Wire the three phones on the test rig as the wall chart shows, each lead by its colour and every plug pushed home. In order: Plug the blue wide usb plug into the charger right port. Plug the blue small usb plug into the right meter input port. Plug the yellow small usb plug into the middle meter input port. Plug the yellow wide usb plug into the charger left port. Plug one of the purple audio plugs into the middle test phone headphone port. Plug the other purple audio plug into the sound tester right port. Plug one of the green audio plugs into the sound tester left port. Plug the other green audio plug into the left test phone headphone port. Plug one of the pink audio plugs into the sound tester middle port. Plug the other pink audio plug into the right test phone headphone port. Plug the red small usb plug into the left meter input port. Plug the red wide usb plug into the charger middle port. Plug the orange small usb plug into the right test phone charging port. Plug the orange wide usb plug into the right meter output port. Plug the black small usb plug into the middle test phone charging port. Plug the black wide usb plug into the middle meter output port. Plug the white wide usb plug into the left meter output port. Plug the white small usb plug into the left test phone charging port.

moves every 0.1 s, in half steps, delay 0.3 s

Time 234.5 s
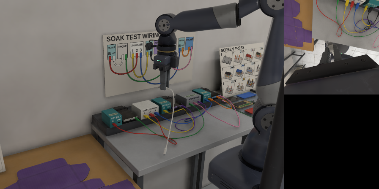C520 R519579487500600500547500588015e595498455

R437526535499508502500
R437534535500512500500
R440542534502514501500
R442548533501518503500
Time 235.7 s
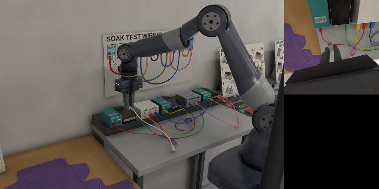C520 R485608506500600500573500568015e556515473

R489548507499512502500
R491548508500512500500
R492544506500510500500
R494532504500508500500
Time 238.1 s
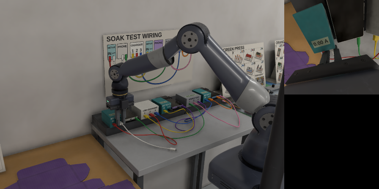C520 R476629514501600499584500554015e542531481

R504498499
hold
hold
R502498501500500500515
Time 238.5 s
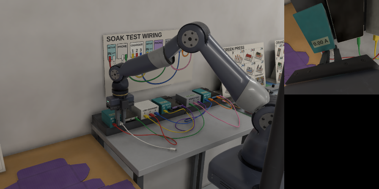C520 R476629514500600500584500554015e542530481

R502498501500500500505
hold
R503498499
hold
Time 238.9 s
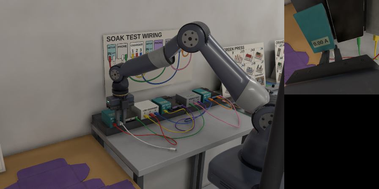C520 R476629514500600500584500554022e542530481

R503486497
R506472496500498500520
R514456490500484500500
R522450484500466500500
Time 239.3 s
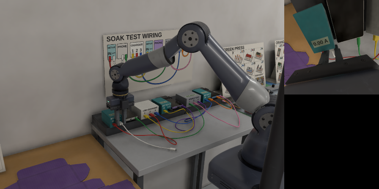C520 R476629514500600500584500554020e542530481

R531460479500448500500
R536480476500436500500
R536492476500432500500
R536496476500432500500
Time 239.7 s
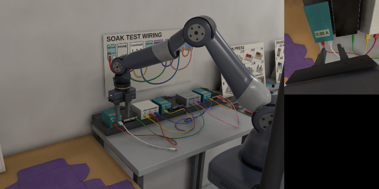C520 R479620511500600500573500568040e546525478

R537498479500432500500
R537498479500430500500
R538498477500430500500
R538496477500432500500
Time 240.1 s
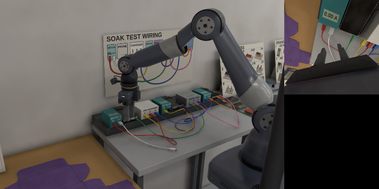C520 R486618506500600500530500595040e552519475

R537496479500430500500
R537498479500430500500
R537498479500432500500
R535498478502432501500
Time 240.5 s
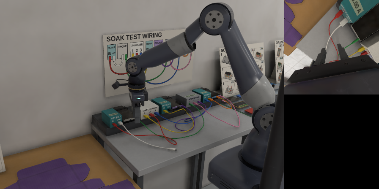C520 R494618501500600500477500597040e557514472

R536498476502430501500
R536498476500430500500
R537498479500432500500
R537498479500432500500
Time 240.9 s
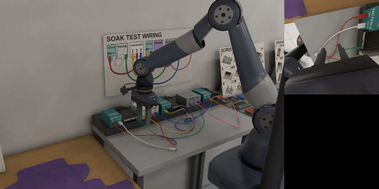C520 R501618496500600501431500573040e563510469

R535498478500430500500
R535498478500430500500
R537498479500432500500
R538496477500430500500
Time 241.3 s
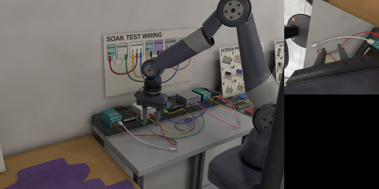C520 R509618491500600500404500528040e569507466

R535498478500432500500
R535500478500430500500
R535504478500430500500
R537510479500432500500
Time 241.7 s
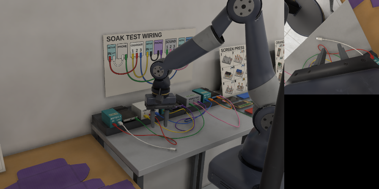C520 R516618486500600500403500476040e575504463

R534522480500436500500
R529534483500446500500
R518534489500468500500
R508526496500488500500
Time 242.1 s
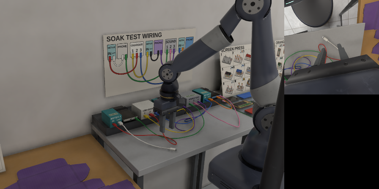C520 R524620481500600500428500431040e579502460

R503514499500496500500
R502506501
hold
hold
